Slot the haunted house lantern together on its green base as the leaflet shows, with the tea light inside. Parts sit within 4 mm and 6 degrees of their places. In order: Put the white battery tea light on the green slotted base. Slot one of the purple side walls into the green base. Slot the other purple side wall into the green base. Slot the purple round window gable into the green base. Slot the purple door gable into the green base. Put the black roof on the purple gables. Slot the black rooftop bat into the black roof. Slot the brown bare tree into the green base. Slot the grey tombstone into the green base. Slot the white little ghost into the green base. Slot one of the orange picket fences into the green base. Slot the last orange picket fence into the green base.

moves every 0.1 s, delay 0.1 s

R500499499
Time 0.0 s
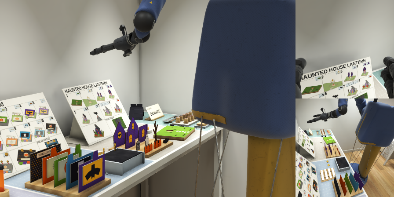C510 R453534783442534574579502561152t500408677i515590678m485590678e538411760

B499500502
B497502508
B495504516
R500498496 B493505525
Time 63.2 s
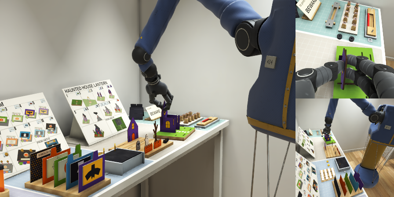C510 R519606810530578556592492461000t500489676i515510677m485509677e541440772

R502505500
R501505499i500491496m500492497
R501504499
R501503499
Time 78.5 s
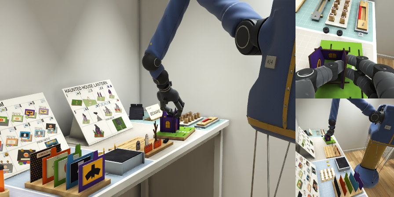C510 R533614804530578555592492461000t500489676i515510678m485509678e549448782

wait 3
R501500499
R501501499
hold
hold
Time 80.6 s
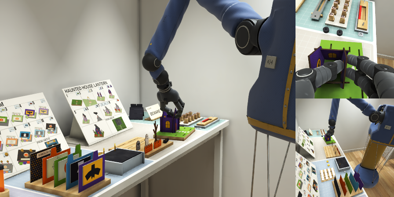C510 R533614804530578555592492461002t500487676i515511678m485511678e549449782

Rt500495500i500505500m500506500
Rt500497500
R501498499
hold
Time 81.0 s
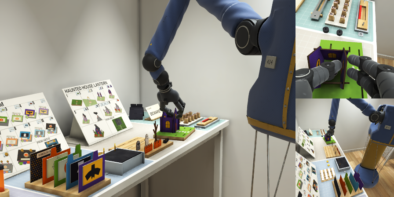C510 R534614804530578555592492461011t500482676i515516678m485516678e549449782

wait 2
R501497499
R501490499
R501481500
R501469502499498501500
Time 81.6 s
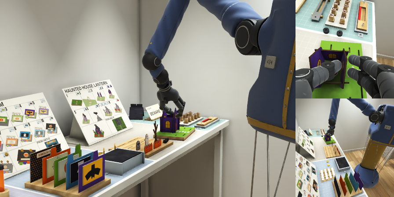C510 R533612804530578555592492461012t500482676i515516678m485517678e550447782

R499458506497494502500
R494455518495489505500
R487459532494484509500
R483468543496481511500
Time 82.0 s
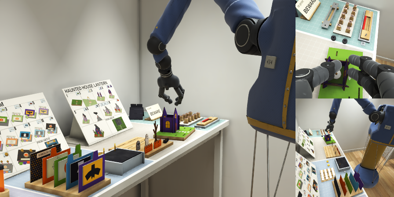C510 R531596810519582554596495473012t500482676i515517678m485517678e562430775

R480476549498480512500
R477484552502479512500
R476488553505479511500
R475491554508480508500
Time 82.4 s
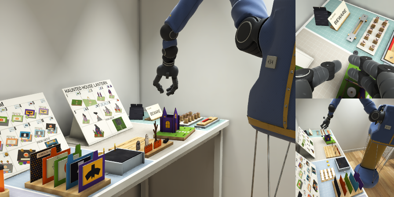C510 R520587831490583555599511502012t500482676i515517678m485517678e586421774

R474494554510481505500
R473497553512482501500e499523518
R473499553512483498500
R472500553511484494500
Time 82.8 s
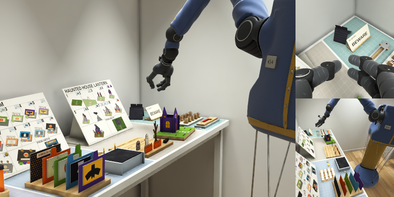C510 R509585855472574560595512530012t500482676i515517678m485517678e592426779

R472501553510484490500
R472502553509484488500
R473503552508483486500e463528512
R474504549508483485500e463530511
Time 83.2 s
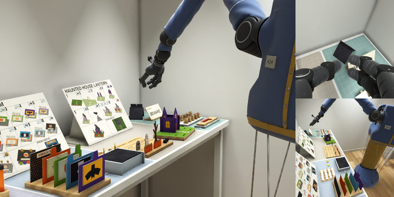C510 R497586878468571562585492552012t500482676i515517678m485517678e581434783

R476505545507483485500e462532510
R480507539503483484500e464532509
R483507534498484484500
R485508529494484485500
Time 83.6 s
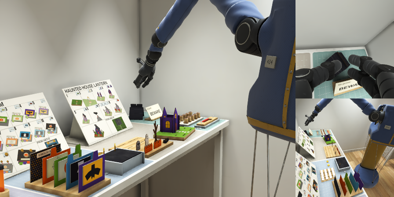C510 R487589897470575559565471570012t500482676i515517678m485517678e567443786

R488509525491483486500
R491510521489483489500
R493511517487484491500
R495514513486483494500
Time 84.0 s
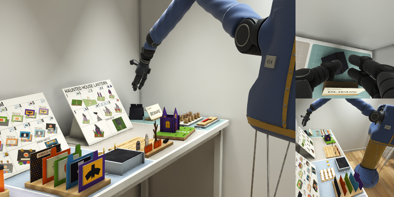C510 R482594907473588539540473588012t500482676i515517678m485517678e557455789

R497518511485483496500
R499523508487484499500
R500527505491485501500
R500525501495490501500
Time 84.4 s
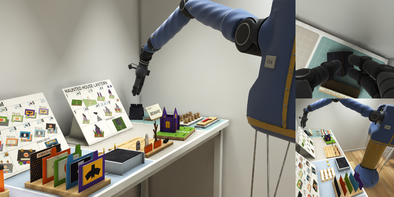C510 R481603911472595514515490598012t500482676i515517678m485517678e554477796

R500520498498496501500
R501510497
R502503497
R502498499
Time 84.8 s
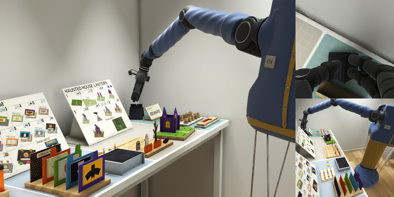C510 R480611911470595509509494599012t500482676i515517678m485517678e554490799

hold
hold
R503503501
R505507502501501500500
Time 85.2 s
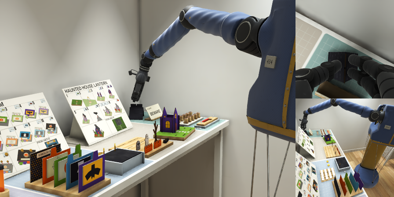C510 R480611911470595509509494599012t500482676i515517678m485517678e554490799

R505513501
R503516499
R501515497500501500500
R501510497t500502500i500498500m500497500
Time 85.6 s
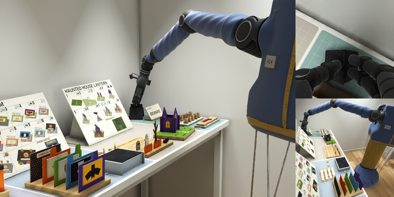C510 R481618912470595509510493599012t500482676i515517678m485517678e554495799

R502504498t500504500i500496500m500494500
R502501497t500504500
Rt500504500i500496500m500494499
R503498497t500504500i500496500m500494499
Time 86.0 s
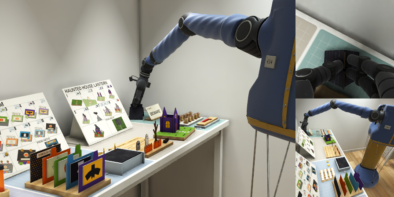C510 R481621912470595510510493599004t500486676i515513678m485512678e554498800

Rt500504500i500496500m500495500
Rt500499500i500495500m500501500
Rt500504498i500498499m500498499
R502494497t500509496i500495497m500494497
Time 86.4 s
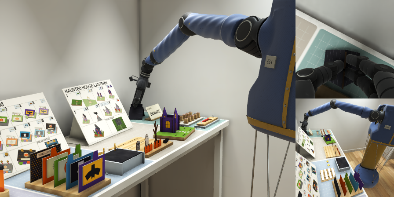C510 R481621912470595510510493599001t500487677i515510679m485510678e554498800

R502489497t500514494i500493496m500490496
R502481498t500512495
R502474497i500492497m500490496
R502463497501501501500
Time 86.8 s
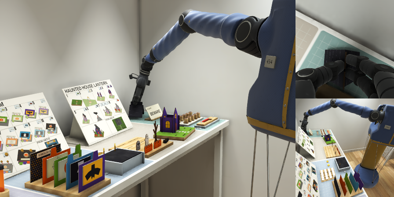C510 R481616912470595510510493599000t500489676i515510677m485509678e554495799

R500453496502501501500
R497445494504502501500
R493443490507503501500
R490445483510504502500e499449483
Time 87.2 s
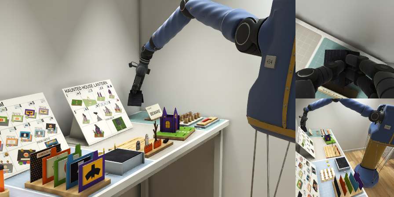C510 R480596911469594516513488598000t500489676i515510677m485509678e555477796

R489449476511505503500e499447478
R490452468512505504500e498445473
R495456459511506504500e500445470
R501463450509506504500e506448470
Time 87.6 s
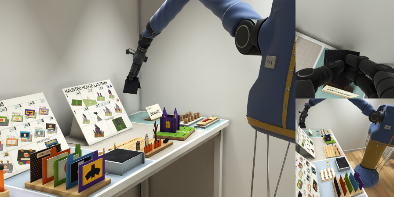C510 R475575900466588534521472594000t500489676i515510678m485509678e556448784

R509472444504505503500
R517482442501503503500
R524491443499503503500
R527497443498503502500
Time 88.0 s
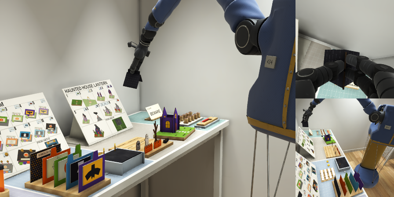C510 R479565876465583543529467590000t500489676i515510678m485509678e561424770

R530502445497503501500
R533506446496502501500
R535509448494502500500e521487493
R536511450492502500500
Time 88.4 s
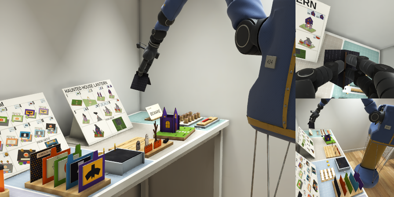C510 R492566853464584541534470589000t500489676i515510678m485509678e570411760

R538515451491501499500
R538517452491501499500
R538519454490501499500
R538522455490501500500
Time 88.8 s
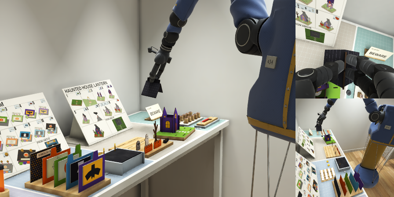C510 R508573832465588533536480591000t500489676i515510678m485509678e580405757

R539525458491501500500
R536528462492501500500
R529530468493501501500
R520530477495501501500
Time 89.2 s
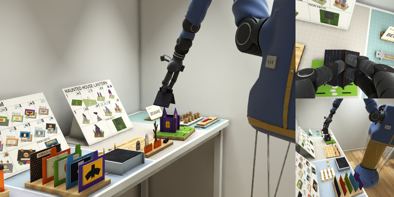C510 R523584814465591523538491592000t500489676i515510678m485509678e588405759

R511525489
R504518496
hold
hold
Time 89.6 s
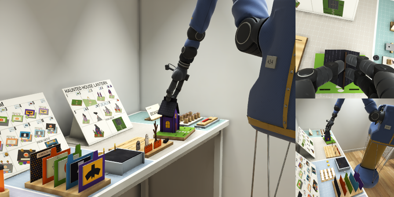C510 R527594810465591520539494592000t500489676i515510678m485509678e589411765

hold
hold
R500500499500499500500
R500502498502497498500
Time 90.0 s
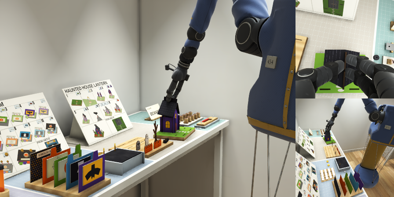C510 R527594810465591520538494592000t500489676i515510678m485509678e589412766

R501503497503497498500
R500503497502498499500
R501503498
R503501498
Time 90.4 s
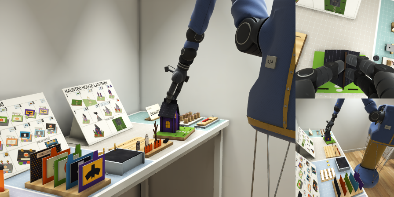C510 R527596809466591522535491593000t500489676i515510678m485509678e587412766

R504500498500500499500
R502500499499500496500
R498502500497500492500
R496503500497500493500
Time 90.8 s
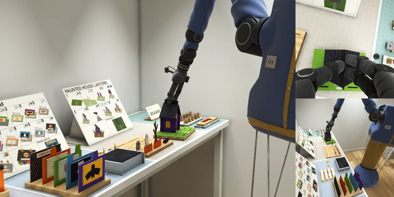C510 R528597809469593520534491593000t500489676i515510678m485509678e585412766

R496503499
R499503500500500499500
R501503500
R501503499
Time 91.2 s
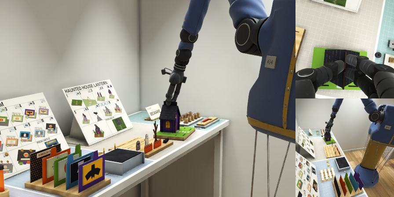C510 R526599809474595518534491594000t500489676i515510678m485509678e580413766

R501502499
R500502499
hold
hold
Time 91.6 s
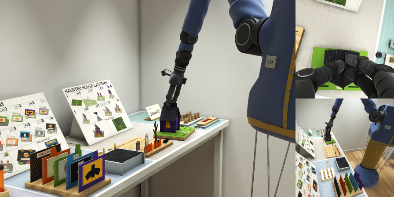C510 R526601809474595519534491594000t500489676i515510678m485509678e579415767

R501499499
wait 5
Rt500507497i500495498m500494498
R501498499t500501500i500499500m500499500
Rt500499500i500501500m500501500
Rt500497500i500503500m500502500
Rt500497499i500504499m500503499
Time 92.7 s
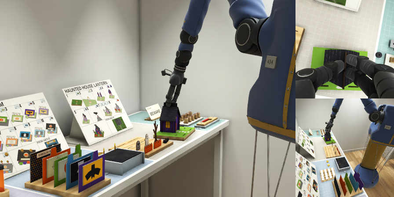C510 R527600809474595519534491594000t500488677i515511678m485510678e579414767

Rt500495500i500505500m500506500
Ri500503500m500506500
hold
Ri500501500m500502500
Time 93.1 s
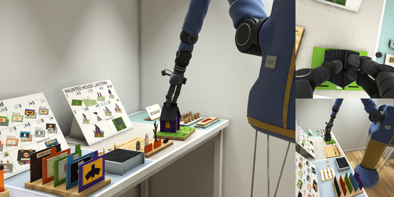C510 R527600809474595519534491594010t500483676i515516678m485515678e579414767

R500498499t500499500
R500494499
R501486499
R500477500500502500500
